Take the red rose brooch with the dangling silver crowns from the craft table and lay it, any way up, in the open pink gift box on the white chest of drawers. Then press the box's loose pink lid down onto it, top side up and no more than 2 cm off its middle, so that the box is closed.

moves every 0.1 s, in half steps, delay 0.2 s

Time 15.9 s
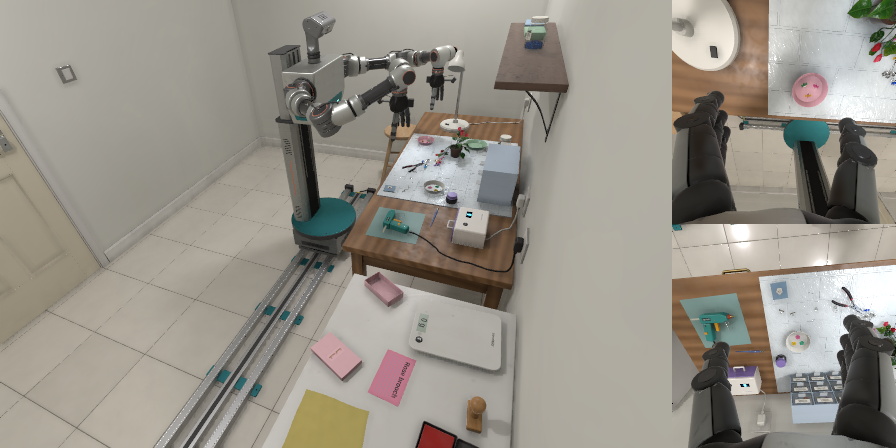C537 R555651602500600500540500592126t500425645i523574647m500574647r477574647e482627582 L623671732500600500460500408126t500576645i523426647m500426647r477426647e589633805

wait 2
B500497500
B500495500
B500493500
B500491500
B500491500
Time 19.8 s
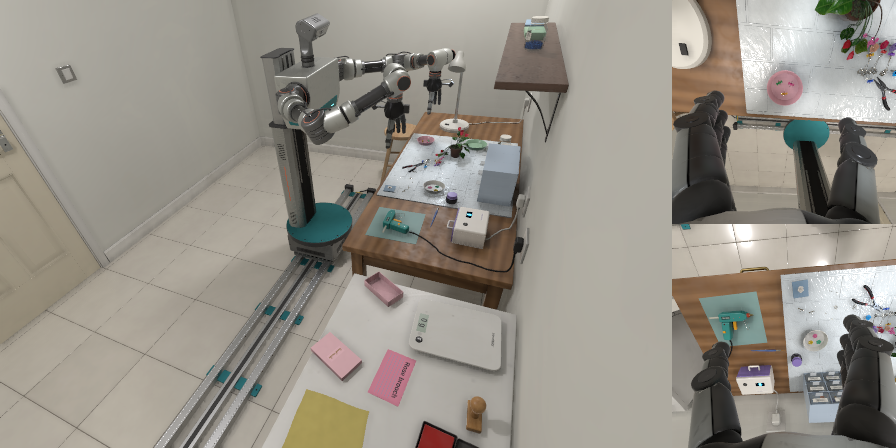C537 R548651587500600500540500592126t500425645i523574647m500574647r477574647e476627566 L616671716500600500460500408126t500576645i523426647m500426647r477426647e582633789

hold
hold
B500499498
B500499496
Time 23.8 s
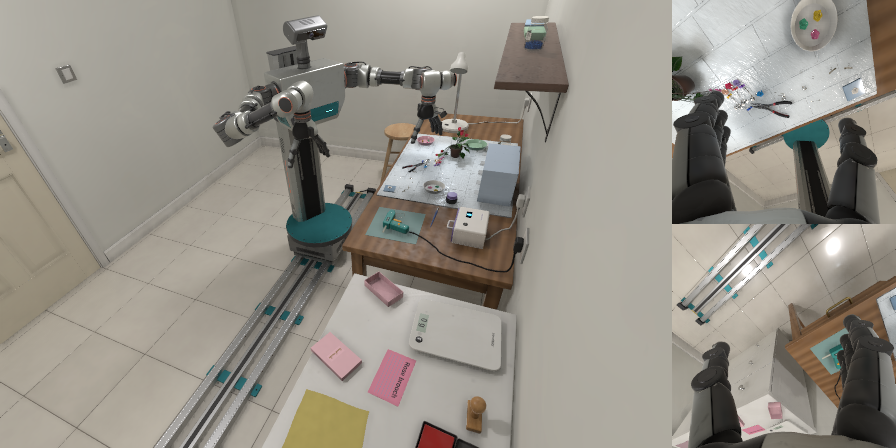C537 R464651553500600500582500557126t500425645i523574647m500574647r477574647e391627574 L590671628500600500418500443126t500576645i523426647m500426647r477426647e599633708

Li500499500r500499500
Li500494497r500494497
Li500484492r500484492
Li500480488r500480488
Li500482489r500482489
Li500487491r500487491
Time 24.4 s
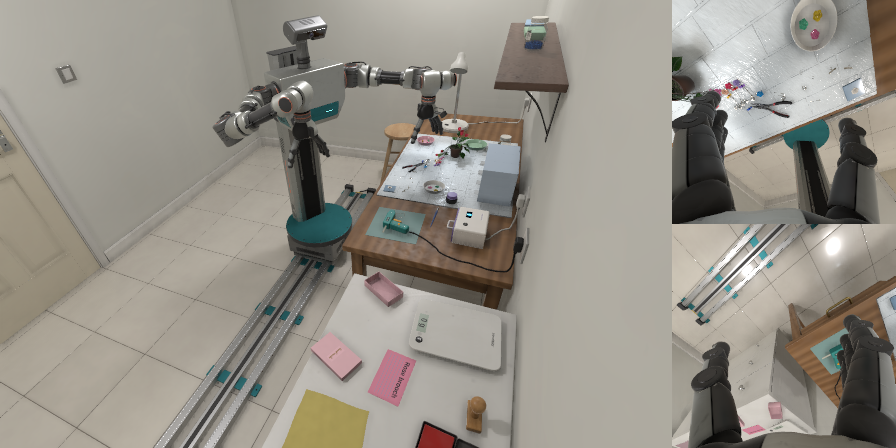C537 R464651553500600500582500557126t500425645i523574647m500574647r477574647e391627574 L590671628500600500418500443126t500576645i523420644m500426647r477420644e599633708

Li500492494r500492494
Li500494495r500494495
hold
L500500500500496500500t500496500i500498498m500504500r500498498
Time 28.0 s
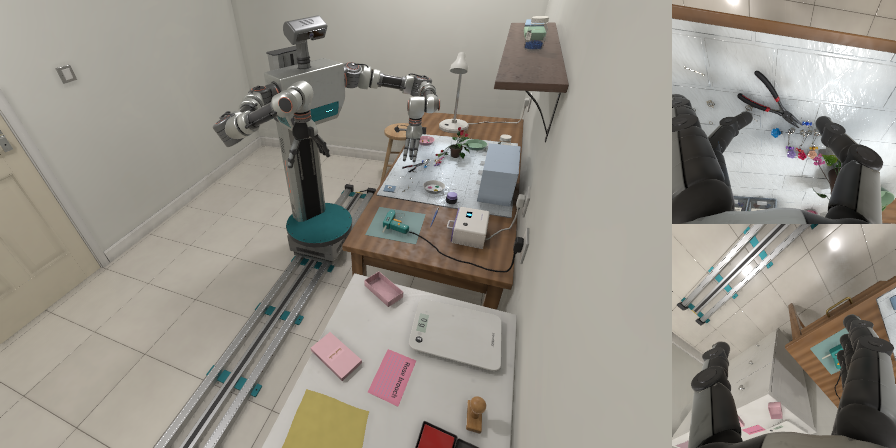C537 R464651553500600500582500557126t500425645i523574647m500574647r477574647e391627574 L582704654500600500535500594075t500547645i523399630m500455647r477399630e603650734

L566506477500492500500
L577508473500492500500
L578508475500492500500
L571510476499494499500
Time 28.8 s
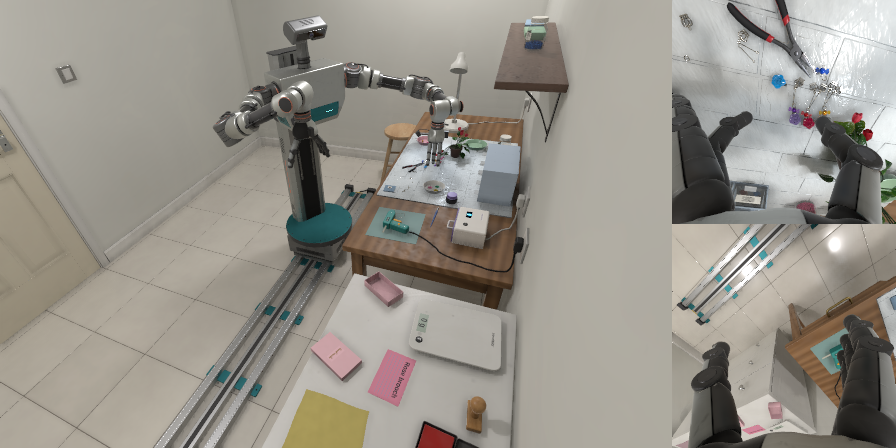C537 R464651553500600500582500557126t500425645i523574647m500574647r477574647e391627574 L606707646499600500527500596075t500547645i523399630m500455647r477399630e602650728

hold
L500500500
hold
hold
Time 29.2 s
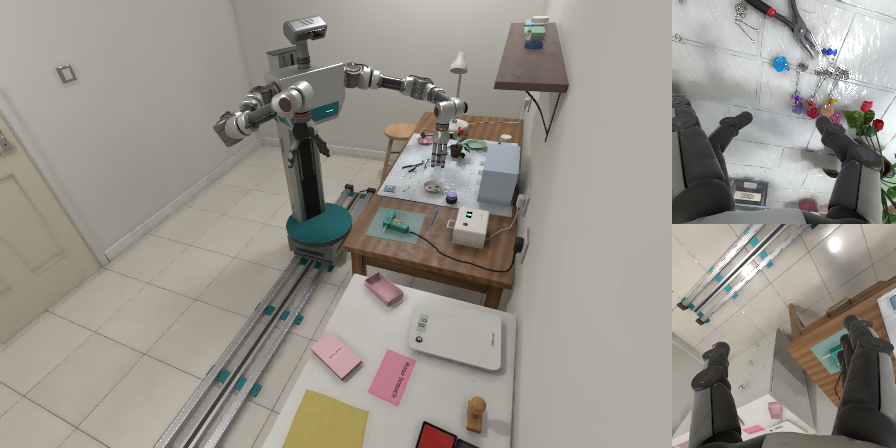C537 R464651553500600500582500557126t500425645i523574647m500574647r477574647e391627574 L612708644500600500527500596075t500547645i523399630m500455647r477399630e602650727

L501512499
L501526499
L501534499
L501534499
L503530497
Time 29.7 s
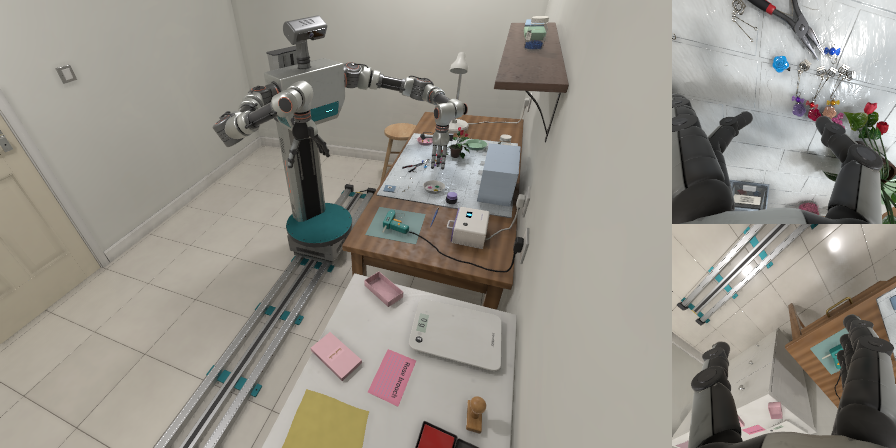C537 R464651553500600500582500557126t500425645i523574647m500574647r477574647e391627574 L612711644500600500527500596075t500547645i523399630m500455647r477399630e602651726

L507522496
L515512492
L524504489
L528502485
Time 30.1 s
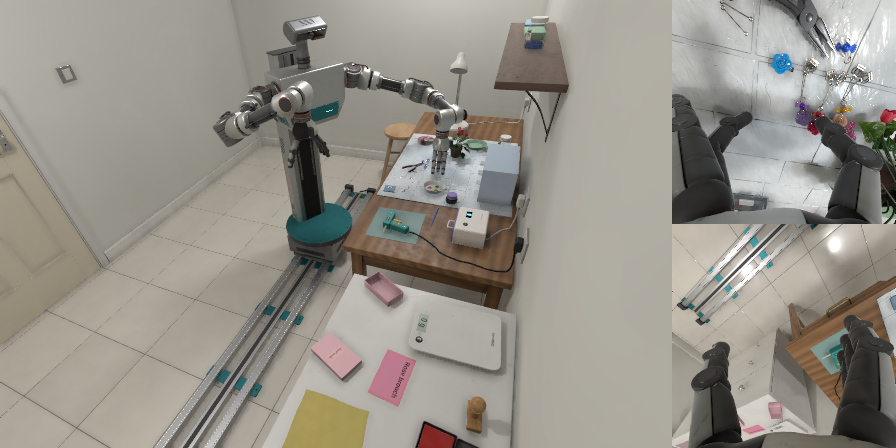C537 R464651553500600500582500557126t500425645i523574647m500574647r477574647e391627574 L613717643500600500527500596075t500547645i523399630m500455647r477399630e601654725

L528500482
L523500484
L518500487
L511500491
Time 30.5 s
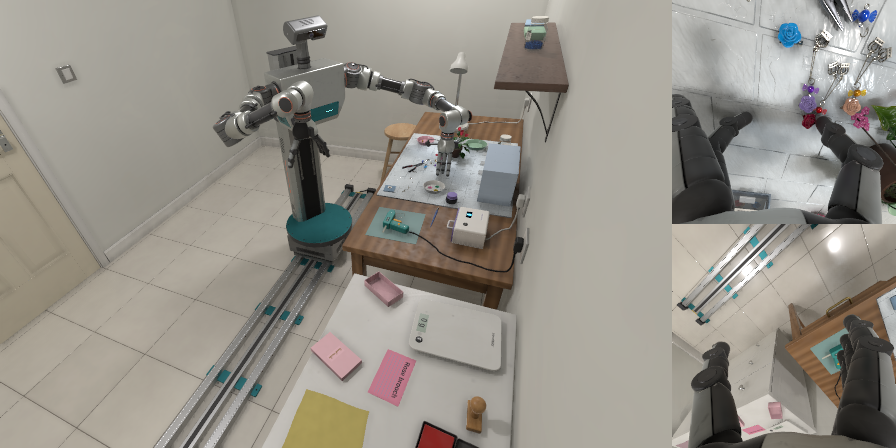C537 R464651553500600500582500557126t500425645i523574647m500574647r477574647e391627574 L618718640499600500527500596075t500547645i523399630m500455647r477399630e600654721

hold
hold
hold
L501490501t500495496m500505494
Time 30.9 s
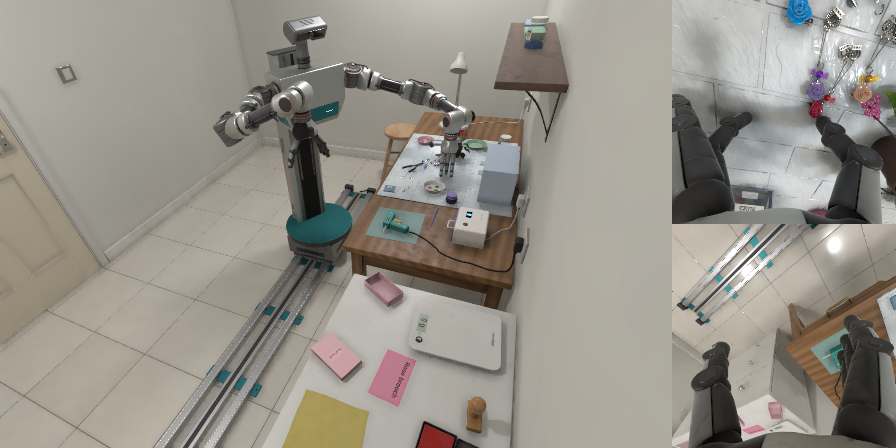C537 R464651553500600500582500557126t500425645i523574647m500574647r477574647e391627574 L621718638500600500527500596075t500547645i523399630m500455647r477399630e599654718

L500482503500502500500t500491490m500511486
L502484510500514500500t500488486m500512485
L506494517500526500500t500488487m500511490
L508500521500532500500t500491491m500510495
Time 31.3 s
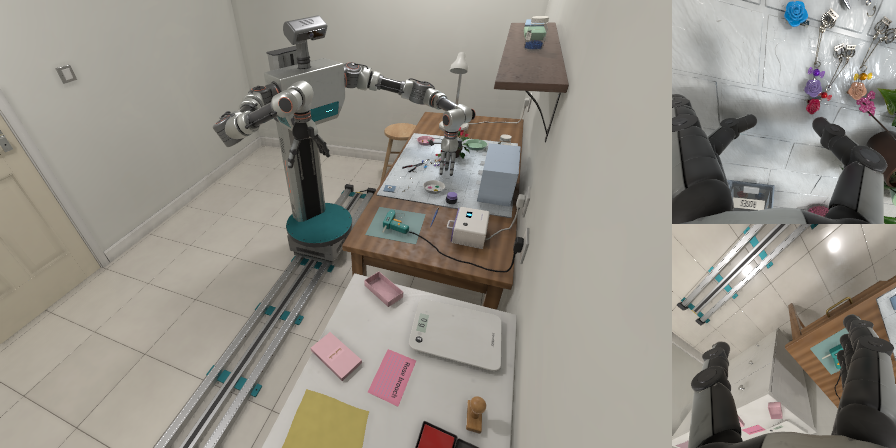C537 R464651553500600500582500557126t500425645i523574647m500574647r477574647e391627574 L621715639500600500529500596059t500541640i523399630m500464638r477399630e600653719

L505504521500534500500m500508498
L506506520500532500500t500497498m500504499
L505508518501530501500t500497501m500503500
L503508517501526501500t500499503m500500501
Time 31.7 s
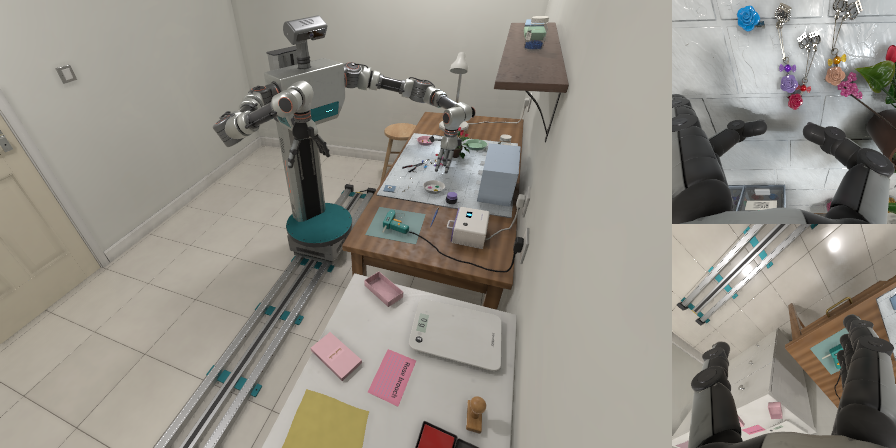C537 R464651553500600500582500557126t500425645i523574647m500574647r477574647e391627574 L623716643500600500552500586037t500529628i523399630m500475630r477399630e601652723

L503508514500522500500t500498500i500500499m500506498r500500499
L503504508500514500500t500497500i500499499m500501500r500499499
Lt500496499i500499499m500504499r500499499
Lt500498500i500497497m500498501r500497497
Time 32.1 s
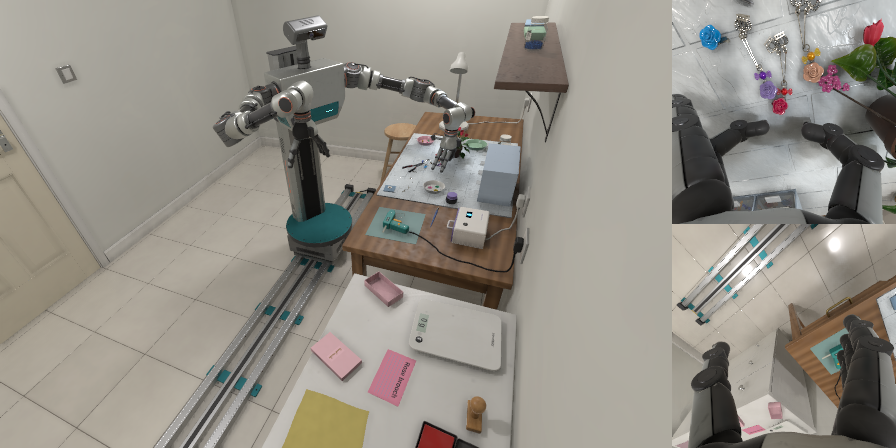C537 R464651553500600500582500557126t500425645i523574647m500574647r477574647e391627574 L623717646500600500567500574032t500528629i523400632m500478630r477400632e601652726

Li500496496r500496496
hold
hold
L493504502500496500500
L485510502500492500500
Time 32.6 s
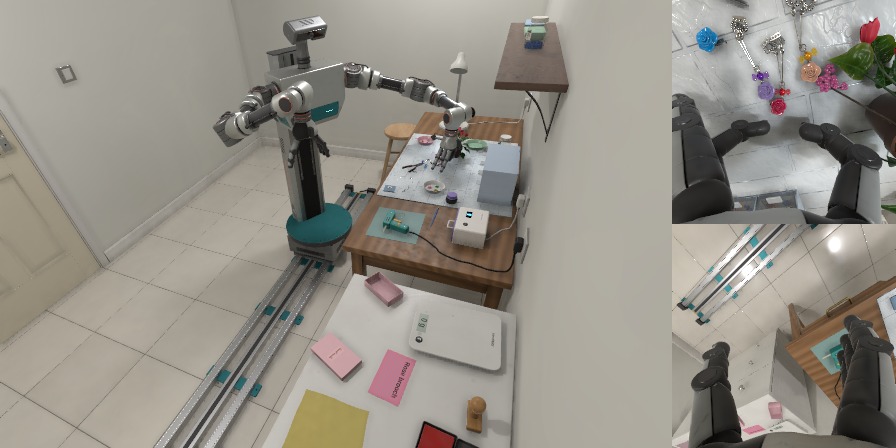C537 R464651553500600500582500557126t500425645i523574647m500574647r477574647e391627574 L623717647500600500567500574030t500525629i523401632m500478631r477401632e601652726

L482514502500492500500
L485514502500492500500
L493516502
L497518500
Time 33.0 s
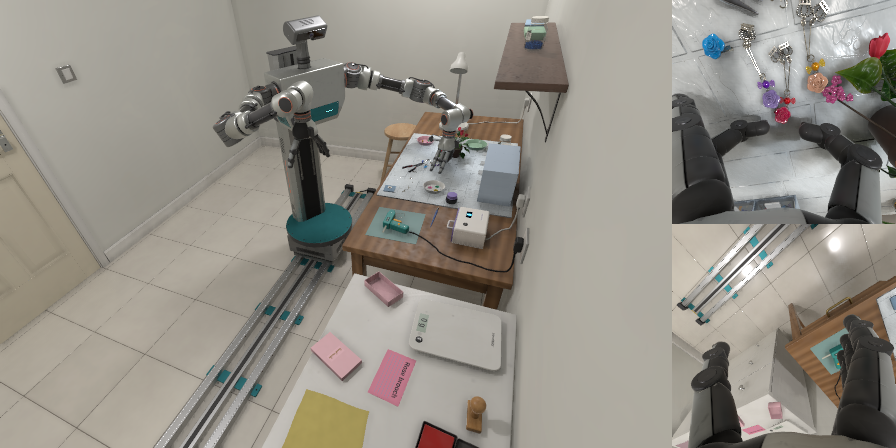C537 R464651553500600500582500557126t500425645i523574647m500574647r477574647e391627574 L621719647500600500564500577031t500525629i523401632m500477631r477401632e601653727

L500516500
L500514500
Li500498498r500498498
L500510500i500497498r500497498
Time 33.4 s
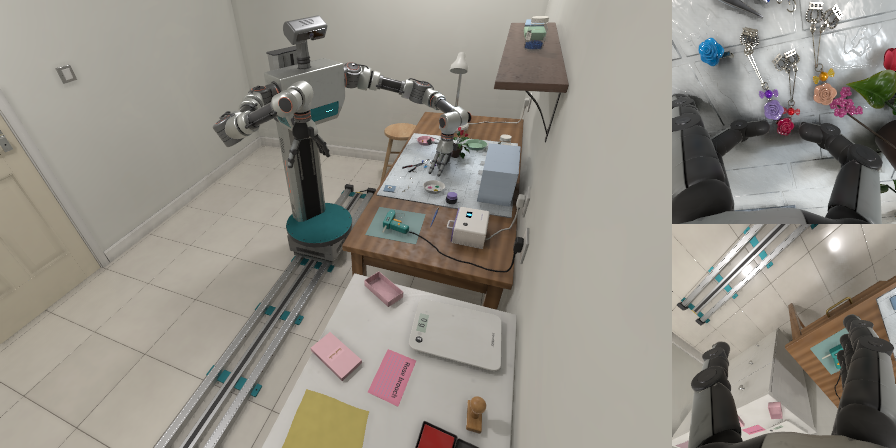C537 R464651553500600500582500557126t500425645i523574647m500574647r477574647e391627574 L620722647500600500563500578030t500525629i523400632m500477630r477400632e601655727

Lt500500501i500497497r500497497
hold
L500510500t500499502i500497497r500497497
Li500499499m500499502r500499499
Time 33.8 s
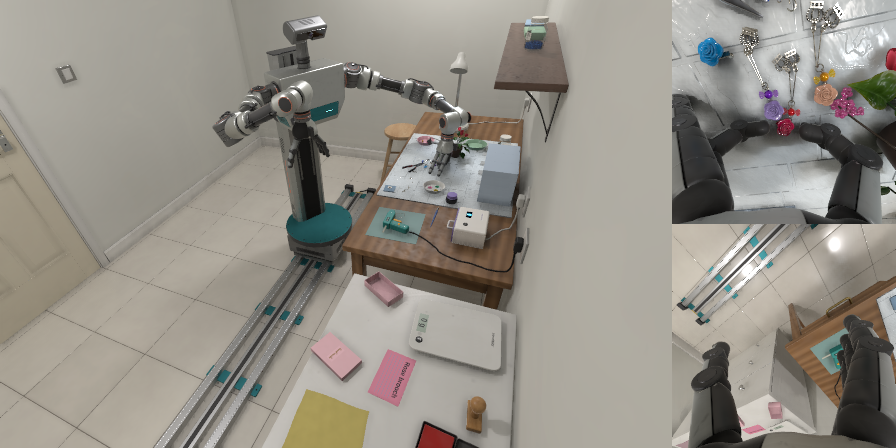C537 R464651554500600500582500557126t500425645i523574647m500574647r477574647e391627574 L620722647499600499563501578030t500525628i523399631m500477630r477399631e601655728

hold
hold
Lt500495501m500504501
hold
hold
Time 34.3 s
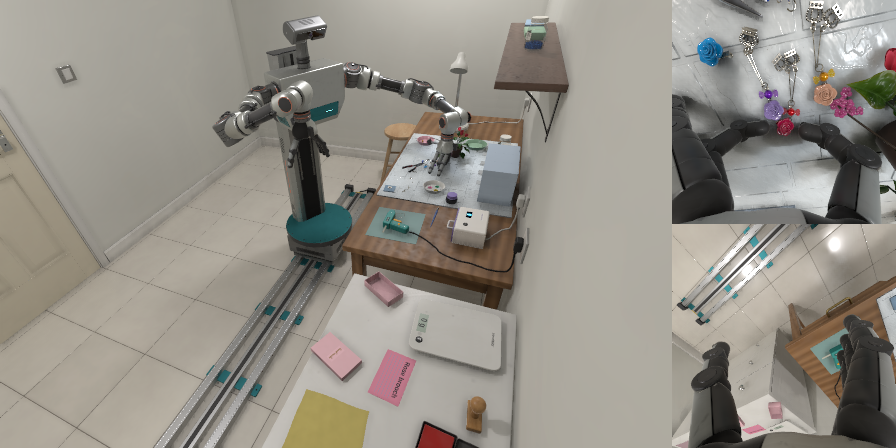C537 R464651554500600500582500557126t500425645i523574647m500574647r477574647e391627574 L620722647500600500562500578030t500525629i523397629m500477630r477397629e601655727

Lm500504501
Lm500504501
Lt500498501m500504501
Lt500497501m500504501
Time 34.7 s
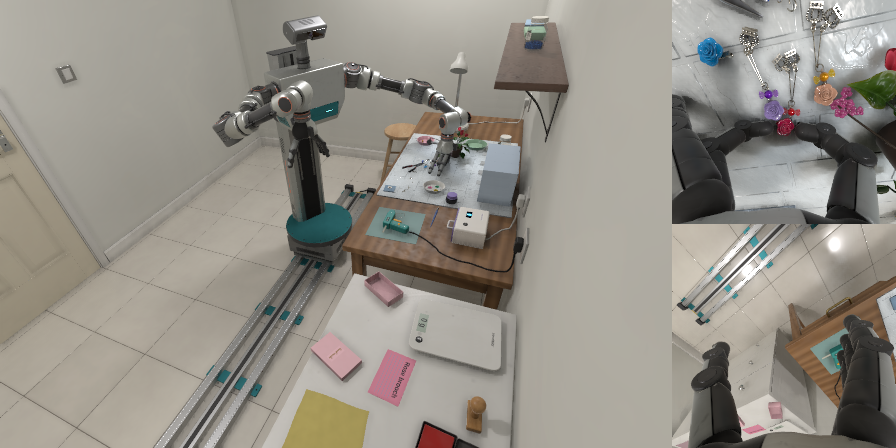C537 R464651554500600500582500557126t500425645i523574647m500574647r477574647e391627574 L620722647500600500562500578022t500521628i523397629m500482630r477397629e601655727

Lm500504501
Lt500496501m500504501
Lt500501500m500500501
Lt500499499i500502502m500503498r500502502
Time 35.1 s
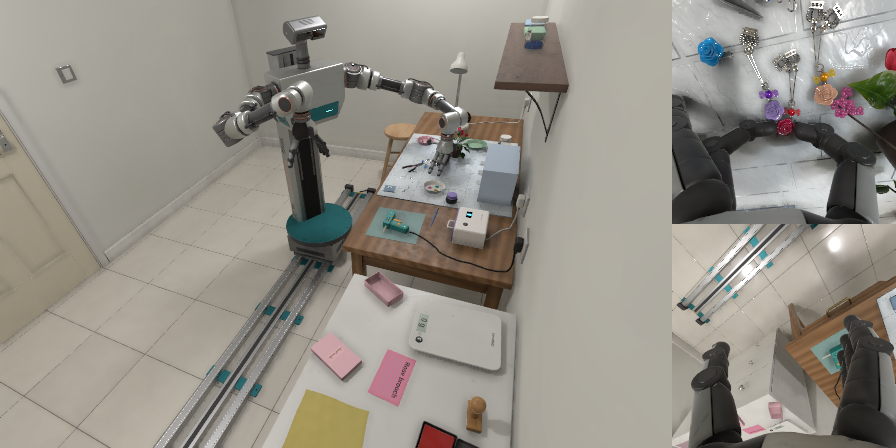C537 R464651554500600500582500557126t500425645i523574647m500574647r477574647e391627574 L620722647500600500562500578016t500519629i523397629m500486630r477397629e601655727

Lt500499499i500506505m500505498r500506505
Li500506505m500504498r500506505
Lt500498500i500506505m500503499r500506505
Lt500497500i500506505m500502499r500506505
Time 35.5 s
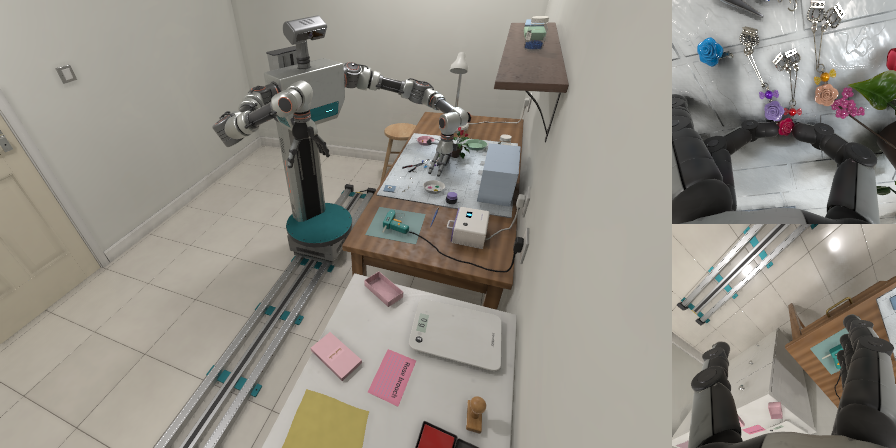C537 R464651553500600500582500557126t500425645i523574647m500574647r477574647e391627574 L620723647500600500563500578012t500518627i523399630m500489629r477399630e601655727

Li500506505m500502500r500506505
Li500506505m500502500r500506505
Lt500498500i500506505m500502500r500506505
Lm500503500
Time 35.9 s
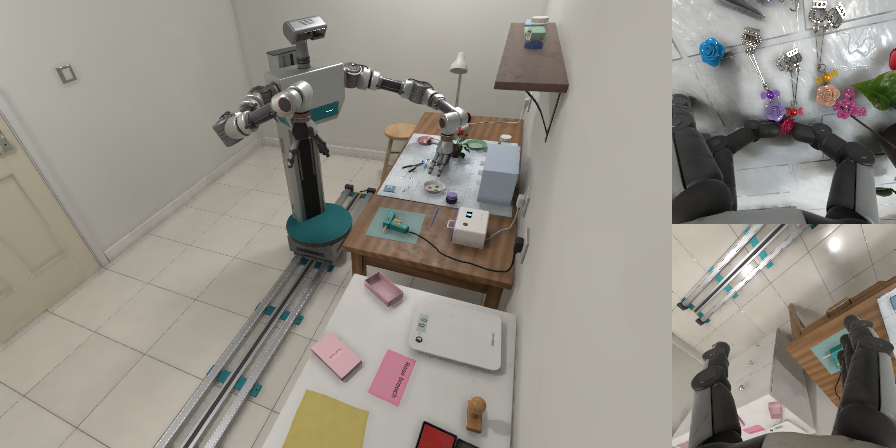C537 R464651553500600500582500557126t500425645i523574647m500574647r477574647e391627574 L619723647499600499563501578008t500516627i523400631m500491628r477400631e601655727

Lt500498501i500506505r500506505
L503506503
L503500503t500497500i500506505m500503499r500506505
L503494503i500508506m500504499r500508506
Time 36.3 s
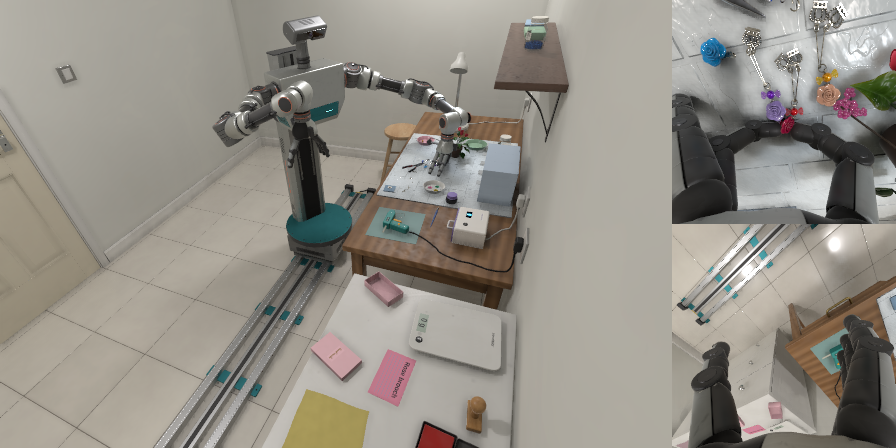C537 R464651553500600500582500557126t500425645i523574647m500574647r477574647e391627574 L619723647499600499563502578007t500515627i523401632m500491629r477401632e601655728

L502488504t500497499m500504498
L497480506m500505498
L490474507i500503502m500504498r500504503
L486468509t500498500m500503499r500502501
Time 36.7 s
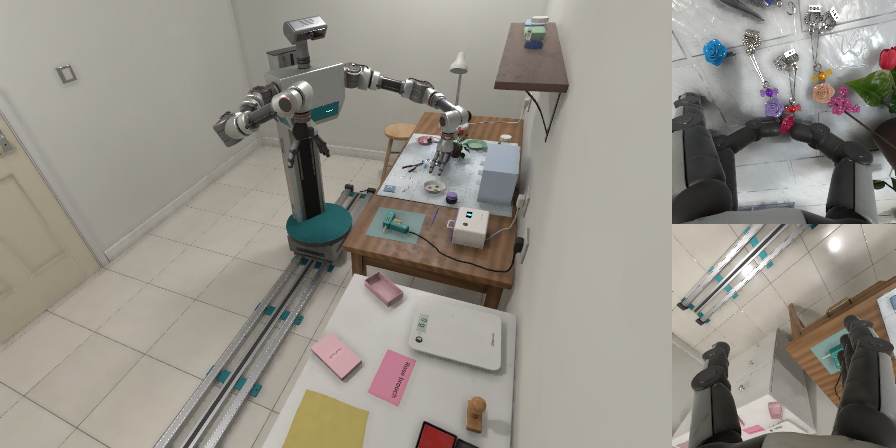C537 R464651553500600500582500557126t500425645i523574647m500574647r477574647e391627574 L620720647499600500563501578006t500515628i523408638m500491630r477407637e601654728

L485464510r500500499
L485458510i500499499r500496497
L485452510m500503498e506476514
L486456509e506476511
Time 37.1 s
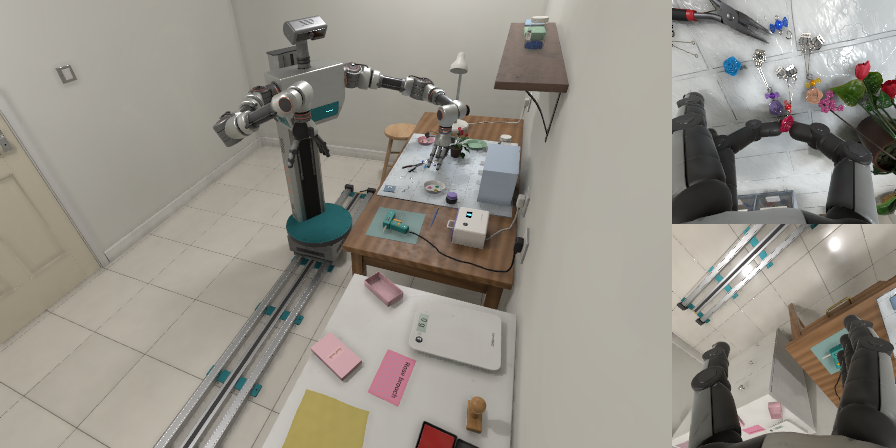C537 R464651553500600500582500557126t500425645i523574647m500574647r477574647e391627574 L617714649500600500563500578006t500515628i523409639m500491630r477411640e602652731

L492468506i500501500
L497482503
L499492501
hold
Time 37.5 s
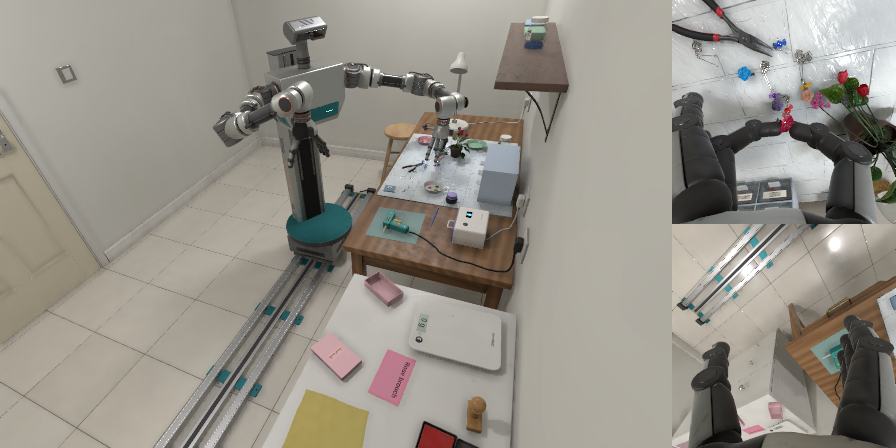C537 R464651553500600500582500557126t500425645i523574647m500574647r477574647e391627574 L614705651500600500563500578006t500515629i523409638m500491630r477406637e603647733

hold
hold
L500500500
hold
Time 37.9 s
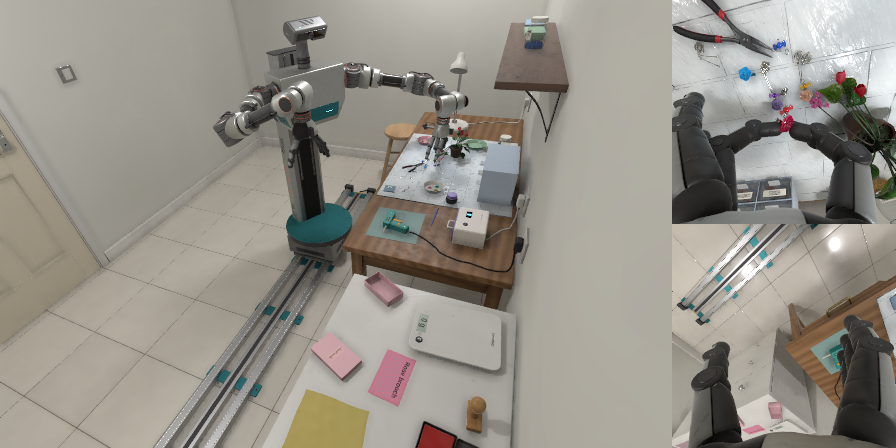C537 R464651553500600500582500557126t500425645i523574647m500574647r477574647e391627574 L614704651500600500563500578006t500515629i523410638m500491630r477406636e603647734

hold
hold
hold
hold
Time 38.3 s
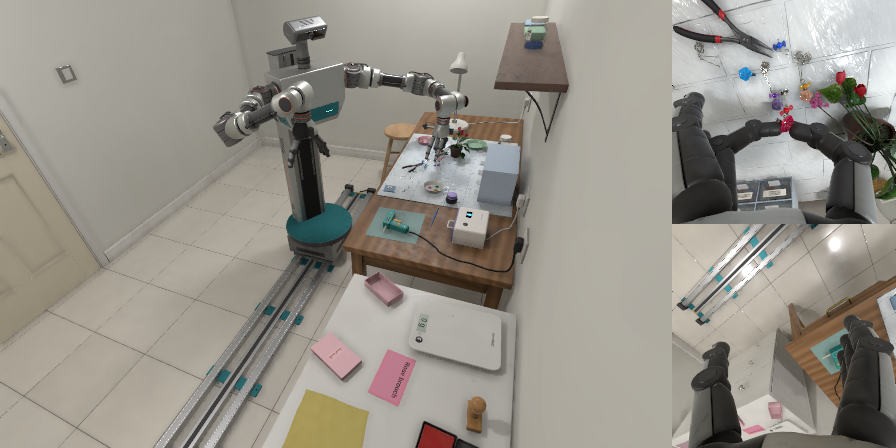C537 R464651553500600500582500557126t500425645i523574647m500574647r477574647e391627574 L614704651500600500563500578006t500515629i523410638m500491630r477406636e603647734

L500488497500508500500
L500472494500520500500
L498452493500534500500
L500436492500546500500
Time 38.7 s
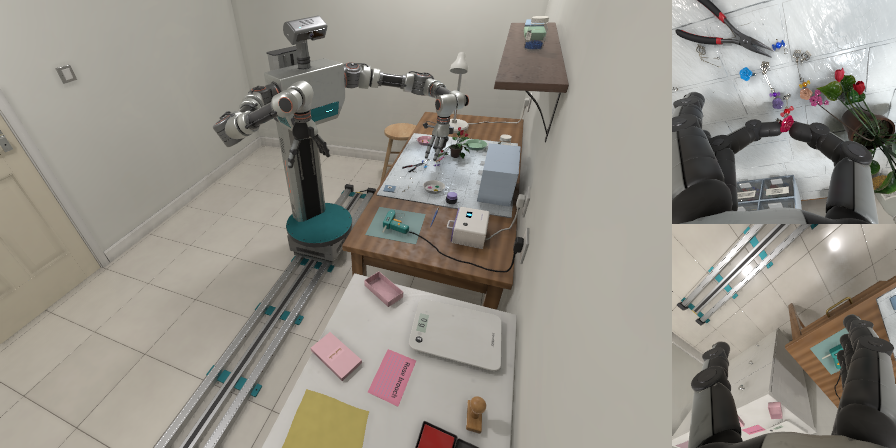C537 R464651553500600500582500557126t500425645i523574647m500574647r477574647e391627574 L614702651500600500566500575006t500515629i523410638m500491630r477406636e604646733

L500432489500550500500
L501438487500552500500m500504497
L501456490500558500500i500501501m500505497
L500476492500562500500i500503502r500501500
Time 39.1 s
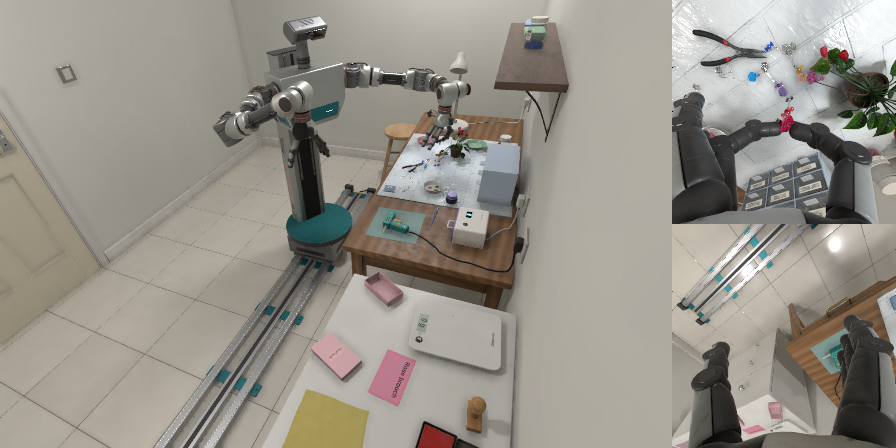C537 R464651553500600500582500557126t500425645i523574647m500574647r477574647e391627574 L614688649500600500588500547006t500515629i523410638m500491630r477406636e604642731

L500484492500562500500t500497499i500505503m500506497r500501501
L503484491501562499500i500505503r500501501
L503484491501562499500i500504503
L500486492500562500500i500503502r500500499
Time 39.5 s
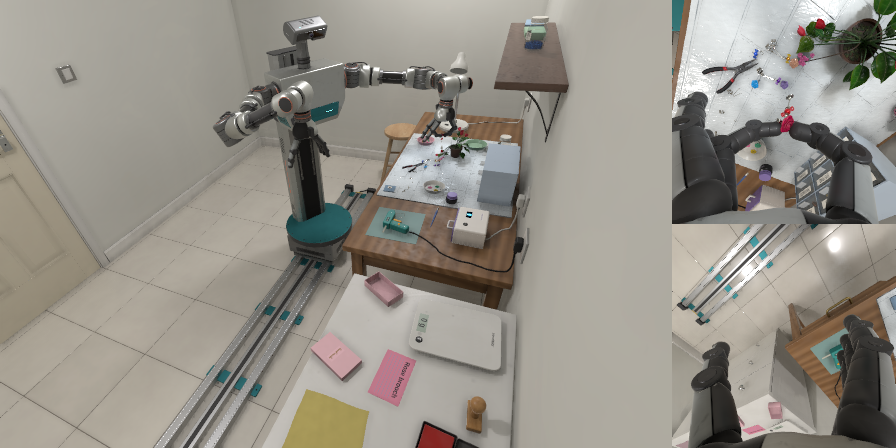C537 R464651553500600500582500557126t500425645i523574647m500574647r477574647e391627574 L614682647500600500600500502006t500514629i523413640m500491630r477409639e604638728

L500484492500564500500
L501484490500564500500r500501501
L501484490500562500500i500501500r500506504
L501486490500560500500
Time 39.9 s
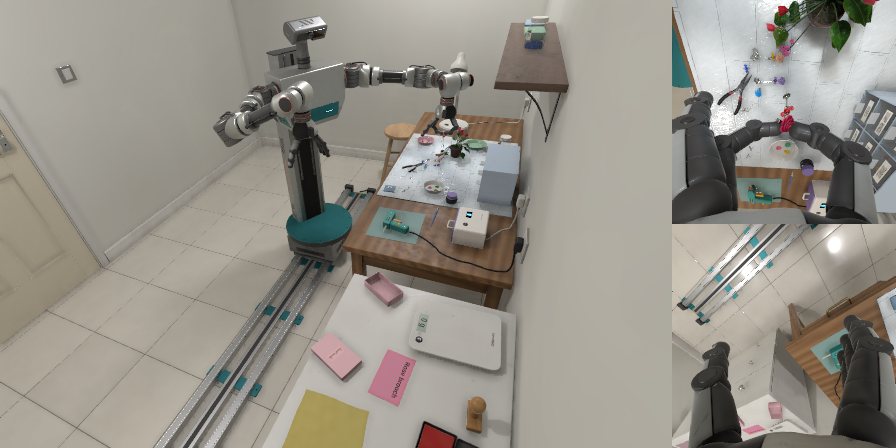C537 R464651553500600500582500557126t500425645i523574647m500574647r477574647e391627574 L614679645500600500589500454006t500514629i523417643m500491630r477409638e604636726

L501488493500550500500i500501500r500501500
L501492496500534500500
L500496497499518499500
hold
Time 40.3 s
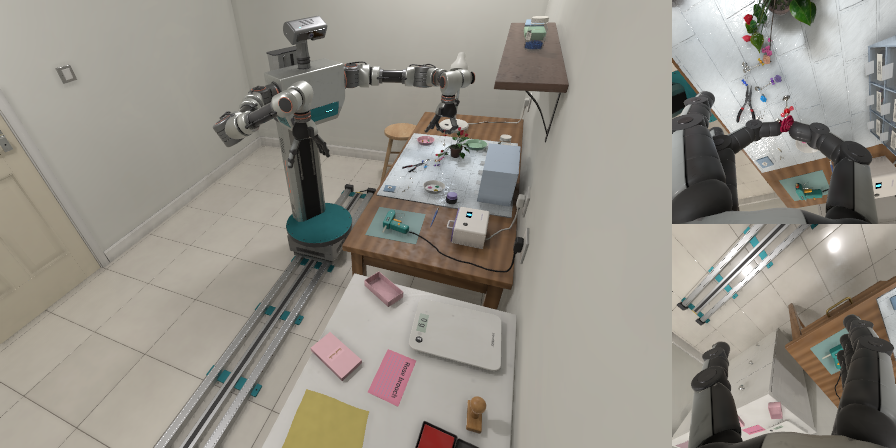C537 R464651553500600500582500557126t500425645i523574647m500574647r477574647e391627574 L614676643500600500565500424006t500514629i523418643m500491630r477417644e603635724

L500500500500500500500t500499499i500498499m500504497r500493495
Lt500499500i500495498m500503498r500491494
Li500494497
Li500495497r500492494
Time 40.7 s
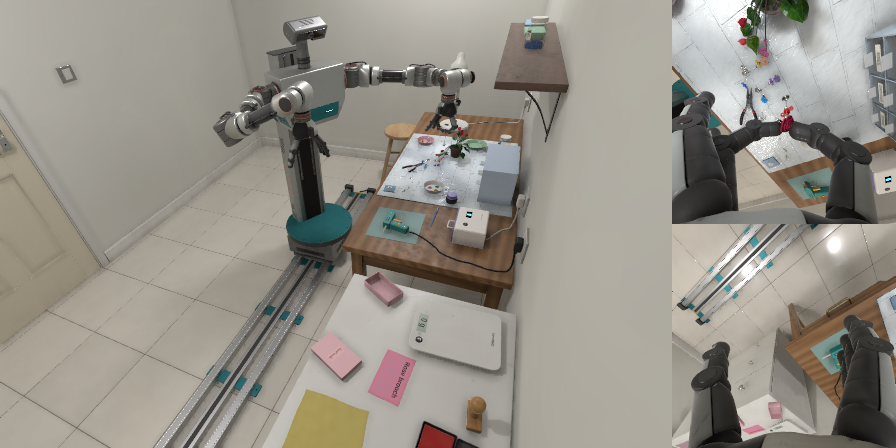C537 R464651553500600500582500557126t500425645i523574647m500574647r477574647e391627574 L614676643500600500559500419006t500515629i523417643m500491630r477414642e603634723

L500500500500502500500i500496498r500495496
hold
hold
hold
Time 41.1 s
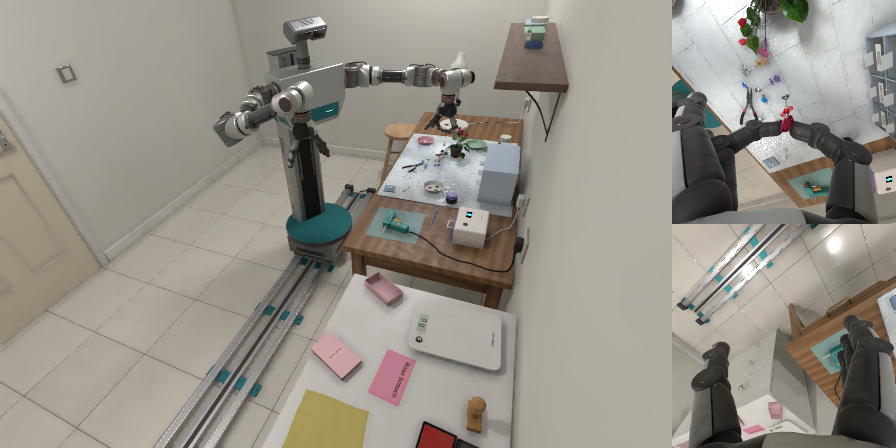C537 R464651553500600500582500557126t500425645i523574647m500574647r477574647e391627574 L614676643500600500558500419006t500515629i523410639m500491630r477409638e603634723

Li500498499r500495496 B501498500
B504494500
Li500497498 B507489500
Lt500498499i500496497r500496497 B509484500
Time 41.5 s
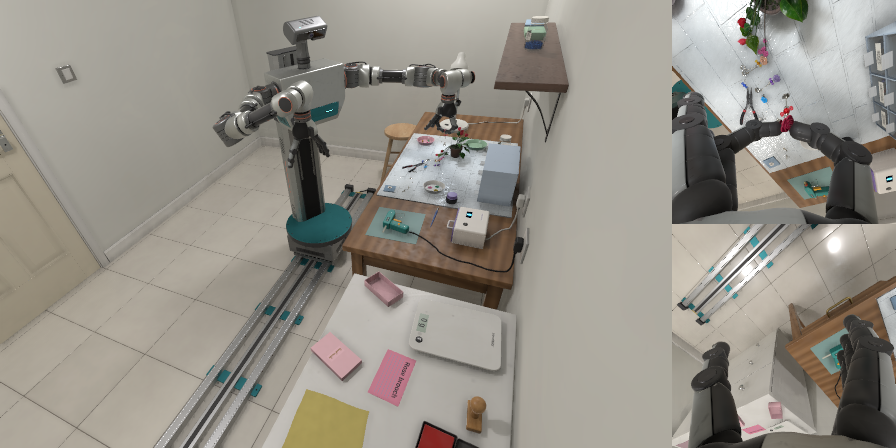C537 R464651553500600500582500557126t500425645i523574647m500574647r477574647e391627574 L614676642500600500558500419006t500515629i523408638m500491630r477409638e603634723

B512480500
B515477500
B517473500
B519468501
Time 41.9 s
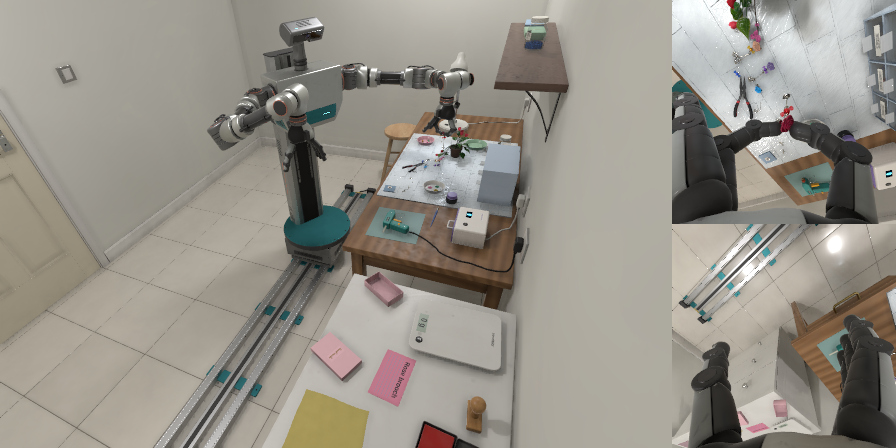C537 R460651545500600500582500557126t500425645i523574647m500574647r477574647e388627567 L610675634500600500558500419006t500515629i523405635m500491630r477407637e600634716

B522464501
B524461500
B525458500
B527455500
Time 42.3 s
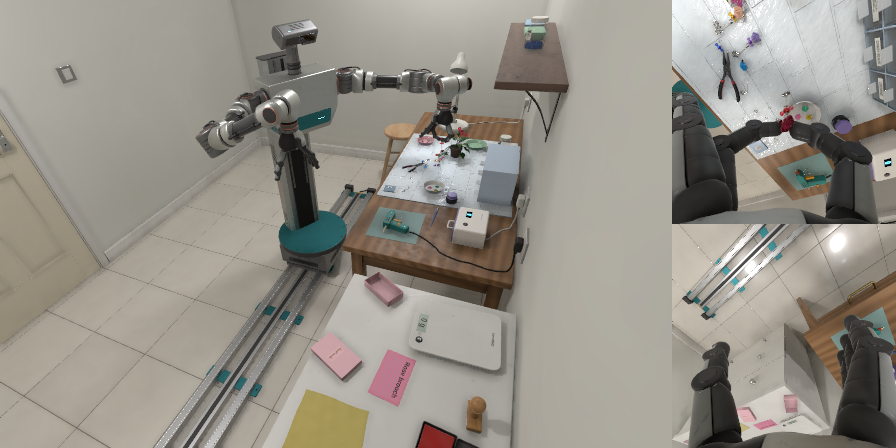C537 R454651529500600500582500557126t500425645i523574647m500574647r477574647e382627552 L604675619500600500558500419006t500515629i523404635m500491630r477406637e594634701

B530452500
B532450501
B532447501
B533444500
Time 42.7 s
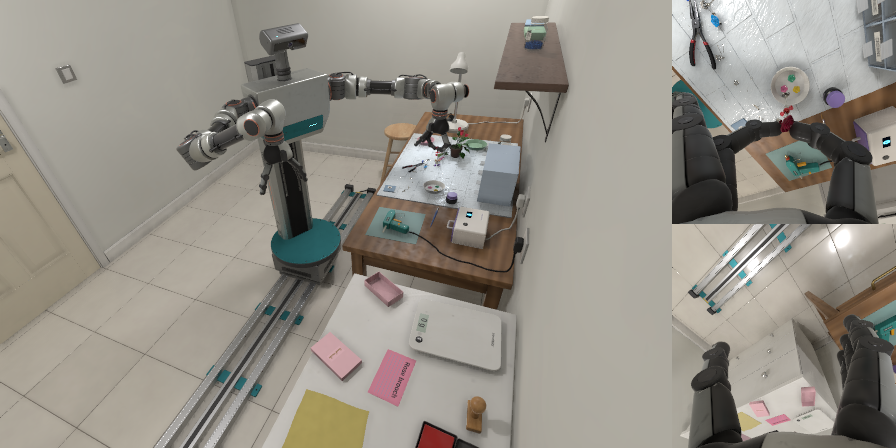C537 R444651507500600500582500557126t500425645i523574647m500574647r477574647e373627530 L594675597500600500558500419006t500515629i523404635m500491630r477406637e584634680

B535443500
B536442500
B537440501
B537439501
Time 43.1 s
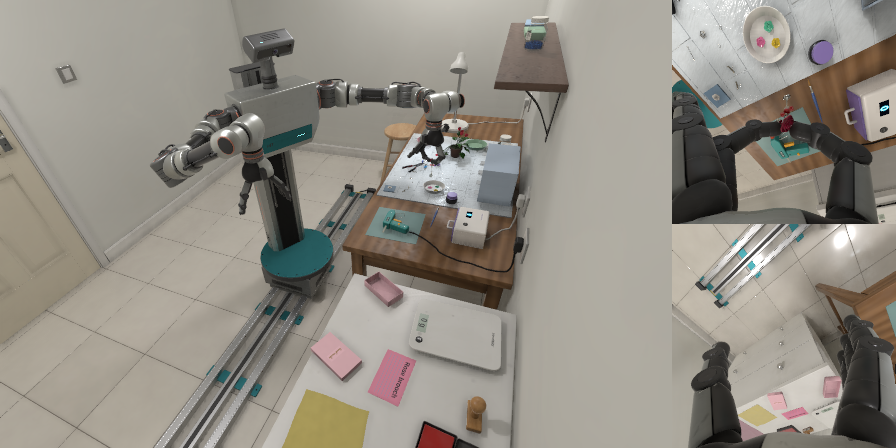C537 R434651484500600500582500558126t500425645i523574647m500574647r477574647e361627504 L584675573500600500559500419006t500515629i523404635m500491630r477406637e573634654

B537438500
B538438500
B538438501
B537438501
